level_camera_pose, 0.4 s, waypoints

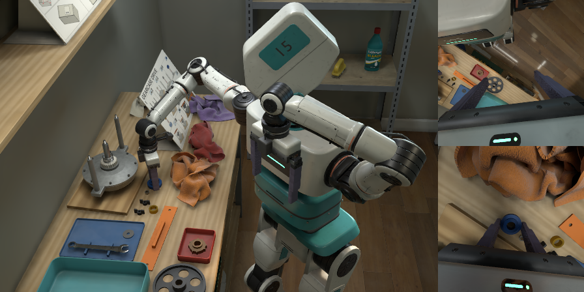R -309 1315 1506, 0 100 0, 31 0 -95, 57. L 107 883 990, 0 100 0, 60 0 -80, 128. Base. Camera 1330, -3 61 80, 100 4 0
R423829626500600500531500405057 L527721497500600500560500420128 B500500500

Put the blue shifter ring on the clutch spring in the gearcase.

R420806627500600500531500405048
